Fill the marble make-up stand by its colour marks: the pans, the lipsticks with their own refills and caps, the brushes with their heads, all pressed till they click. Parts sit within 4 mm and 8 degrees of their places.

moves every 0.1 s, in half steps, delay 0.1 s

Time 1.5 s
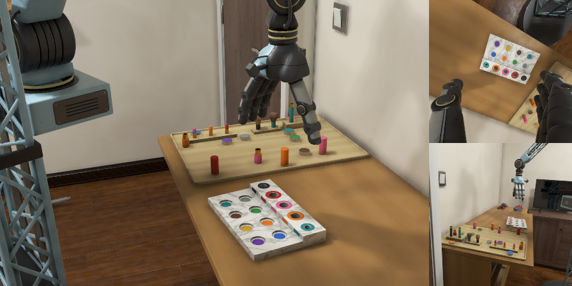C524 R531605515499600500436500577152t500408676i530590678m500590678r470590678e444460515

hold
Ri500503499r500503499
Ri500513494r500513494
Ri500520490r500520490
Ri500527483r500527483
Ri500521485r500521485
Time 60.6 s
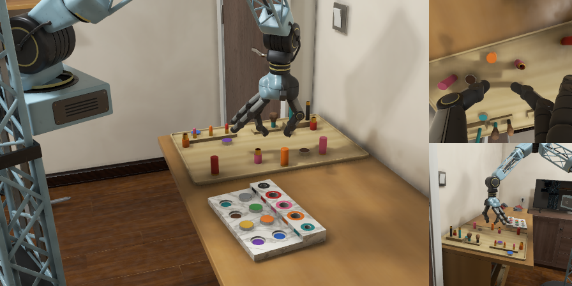C524 R541648611496600501400496501043t500465676i530624658m500532678r470625657e498500539

R540516612501464496500
R540520612502464497500
R540522609502464497500
R535528598501468496500
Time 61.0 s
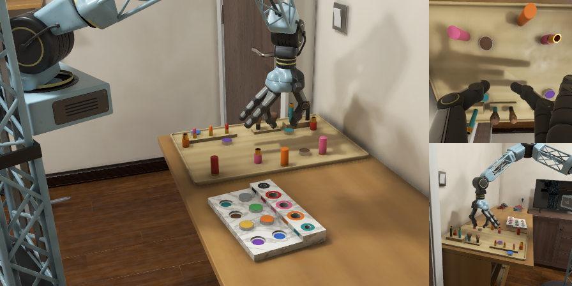C524 R549651634497600500403497475043t500465676i530623658m500532678r470625657e506513553

R529530582501472496500
R520530557502482497500e516548540
R512528532501490498500
R505520513501496498500
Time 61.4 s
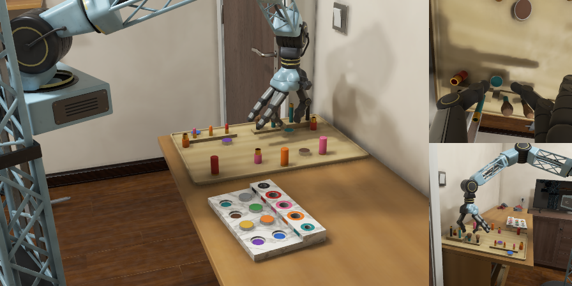C524 R555657652498600499410498456043t500465676i530623658m500532678r470625657e511524566

R503510507
R500504500501500498500
hold
hold
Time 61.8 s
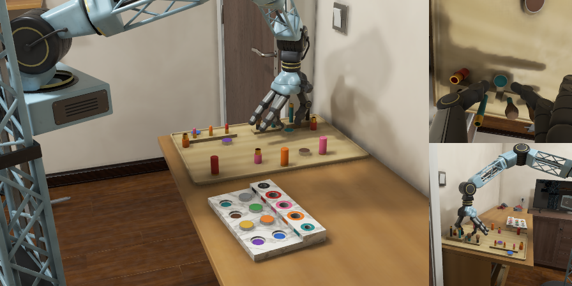C524 R556659654498600500411499454043t500465676i530623658m500532678r470625657e512527568

R500498500
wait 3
R500504500
R498510499498500499500
R498520499
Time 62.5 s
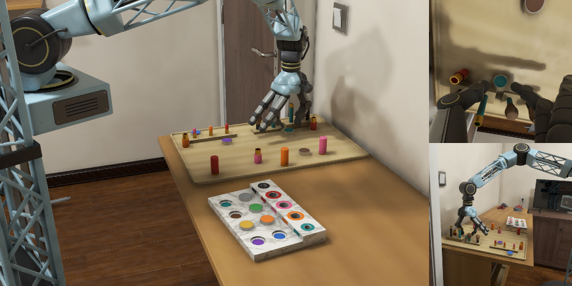C524 R556659653499600500411499454043t500465676i530623658m500532678r470625657e512527568

R500524500t500502500m500499500
R500522500t500505500m500495500
R500514500
R500506500t500505500m500495500
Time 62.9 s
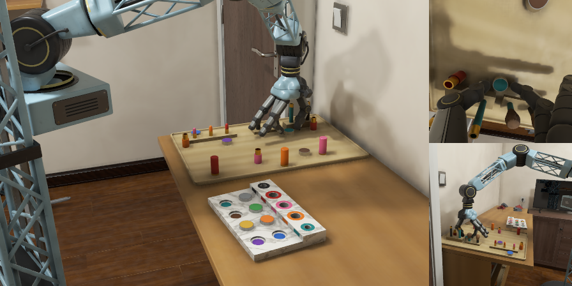C524 R556664653499600499411499455040t500467676i530623658m500530678r470625657e512529569

R500502500t500505500m500495500
Rt500505500m500495500
Rt500501500m500499500
Rt500504499i500499500m500494498r500498502
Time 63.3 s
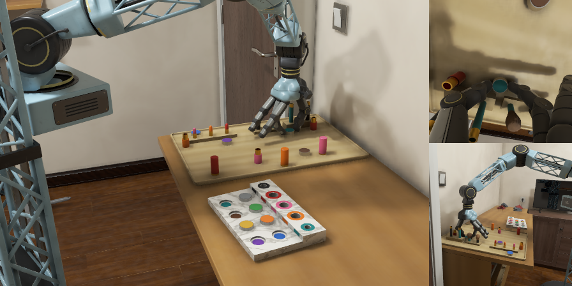C524 R556664653499600499411499455031t500471676i530623658m500525678r470625657e513530569

Rt500508497i500496504m500489496r500493506
R500500500t500510497i500492506m500486495r500493506
R500492500i500492506r500492506
R498480499t500510497i500492506m500486496r500492506
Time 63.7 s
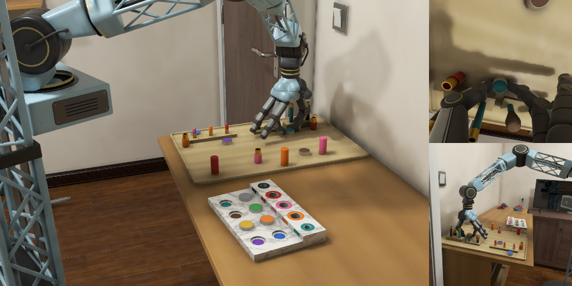C524 R556664653499600499411499454028t500472676i530616664m500524677r470619662e512530569

R492462487500504500500i500492505r500492506
R486448471500510500500i500492505r500492505
R474444446499522502500i500493504r500492505e480440448
R462448424501532503500i500492504r500492505
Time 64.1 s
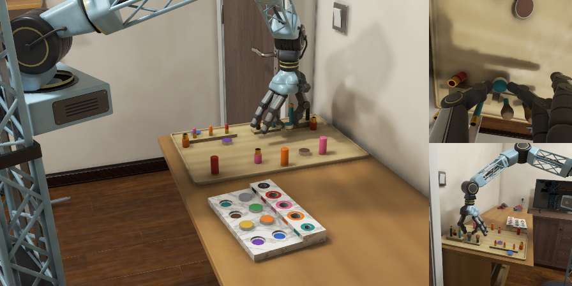C524 R554656649500600499409499459028t500472676i530606671m500523678r470608669e511523566

R455458407502538501500r500492505
R450464399500540500500i500494503r500492504
R448472398499540502500i500494503r500495502
R450478399501540503500e458436438
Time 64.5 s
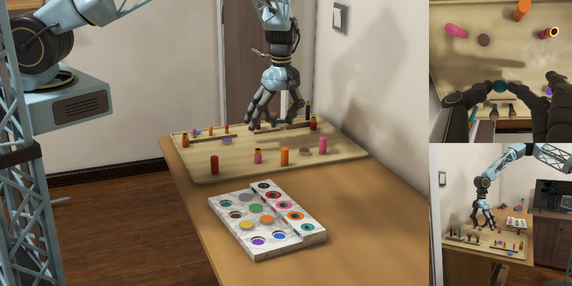C524 R544648631500600500401500484028t500472676i530599674m500523678r470599675e504508553

R451482397501542503500r500497501e457442439
R450486396501542503500e455444445
R450488399499540502500e452446453
R449492400499540502500
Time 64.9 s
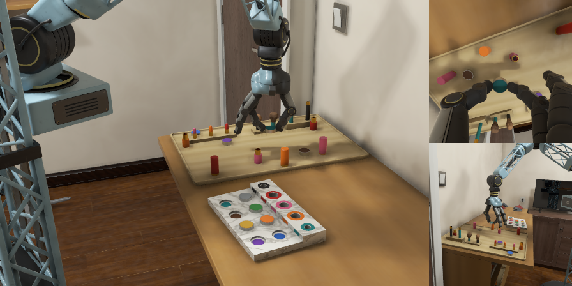C524 R534645610499600501401499514028t500472676i530595676m500523678r470596676e494494542

R450494399499540502500
R450496399501542503500
R450498399501542503500
R450502399499540502500
